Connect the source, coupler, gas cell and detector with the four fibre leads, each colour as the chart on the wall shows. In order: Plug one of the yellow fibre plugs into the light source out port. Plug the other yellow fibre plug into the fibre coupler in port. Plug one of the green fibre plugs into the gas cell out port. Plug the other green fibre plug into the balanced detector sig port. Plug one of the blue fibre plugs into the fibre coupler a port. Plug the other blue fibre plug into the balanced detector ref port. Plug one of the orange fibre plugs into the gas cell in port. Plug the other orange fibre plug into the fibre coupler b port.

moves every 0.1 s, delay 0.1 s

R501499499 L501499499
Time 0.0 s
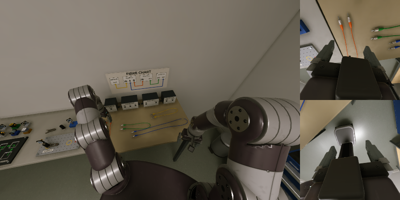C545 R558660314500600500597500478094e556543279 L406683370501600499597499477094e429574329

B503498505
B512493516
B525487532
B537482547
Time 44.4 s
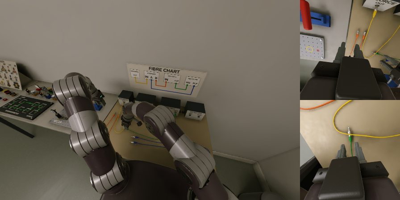C545 R459668348480598506530500595030e509576300 L410643380505598519597500476030e438554315

hold
R498507500
R496515502500501500500
R494522502501502500500
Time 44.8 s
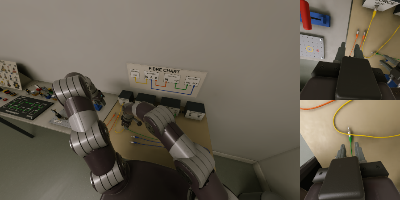C545 R458670348480598506530500595030e508579301 L410643380505598519597500476030e438554315

R494523502501502500500
R497521501
R499516500500501500500
R500511499
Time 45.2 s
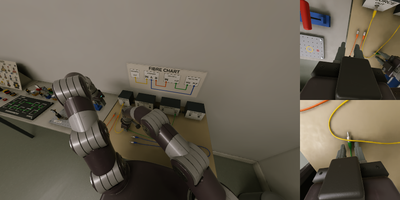C545 R456679350481598507532500595030e506585303 L410643380505598519597500476030e438554315

R500508499
R497506500
R494506501
R491506502
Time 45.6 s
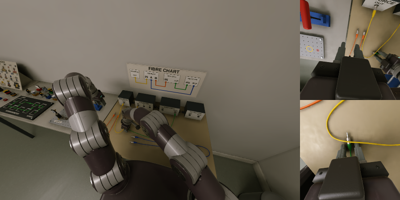C545 R455681351481598507533500594030e504588304 L410643380505598519597500476030e437555316

R490506502
R491506502
hold
hold
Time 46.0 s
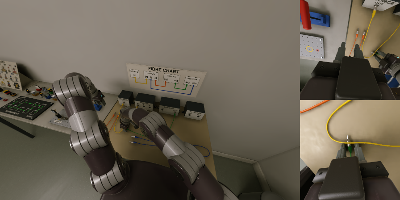C545 R453681351483598507533500594030e503589304 L409643380505598519597500476030e437555316

hold
hold
R496502500501500502470
R496500500
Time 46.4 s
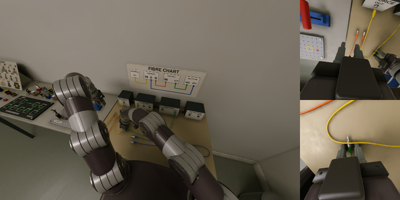C545 R453681351482598507533499594030e503589304 L409643380505598519597500476030e437555316

R498499500
hold
hold
hold
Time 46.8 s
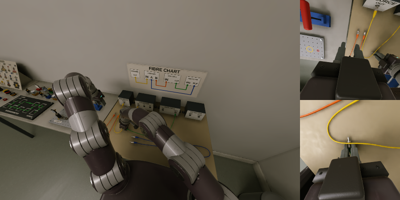C545 R453680351481598507533499594011e504588303 L410643380505598519597500476030e438554315

hold
hold
R509496496
R519493493
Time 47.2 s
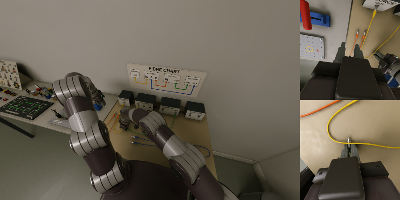C545 R453680350481598507533499594011e505587303 L410643380505598519597500476030e438554315

R529486493500503500500
R536480494500507500500
R540473498500512500500
R542471503499516499500
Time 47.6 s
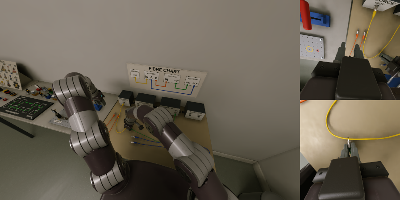C545 R465674348480598509539499592011e513574300 L410643380505598519597500476030e438554315

R546474505499519499500
R550481505500519499500
R552488505500519500500
R553493505500518500500
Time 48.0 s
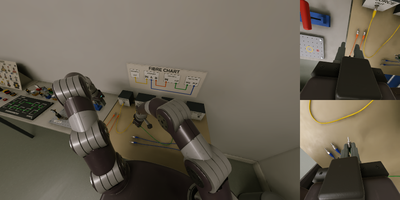C545 R485665351483598514562500579011e524563298 L410643380505598519597500476030e438554315

R554497504500518499500
R553498503500517499500
R554497504500517499500
R554497504500517499500
